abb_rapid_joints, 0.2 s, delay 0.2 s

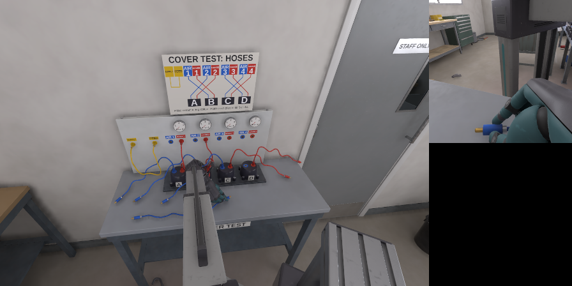R joints 56 75 173 -37 -114 -171, 223 -518 886, -53 -40 -75, -60 80 0, 0, tips 14 39 122, 20 60 122, 7 33 70, -8 29 63, -17 28 69. Torso joints 699. Base. Head -64 35. Camera -9 90 1696, 35 -74 -58, -90 -43 0
MoveAbsJ [55.7,74.8,173.3,-37.0,-113.5,-170.8], vmax, fine, tool0;
g_MoveTo 0.0;
Set_thumb [13.8,38.7,121.8];
Set_index [19.9,59.7,122.1];
Set_middle [7.2,32.8,70.1];
Set_ring [-7.6,29.1,63.2];
Set_little [-17.0,28.2,69.3];
Set_torso [698.8];
Set_base [0.0,0.0,0.0];
Set_head [-64.3,35.2];

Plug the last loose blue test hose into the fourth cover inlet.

MoveAbsJ [58.3,79.1,158.3,-32.8,-112.1,-170.0], vmax, fine, tool0;
g_MoveTo 0.5;
Set_thumb [20.4,63.7,109.8];
Set_index [19.9,35.6,112.9];
Set_middle [7.2,32.8,69.9];
Set_ring [-8.6,29.5,63.0];
Set_little [-15.0,28.8,69.2];
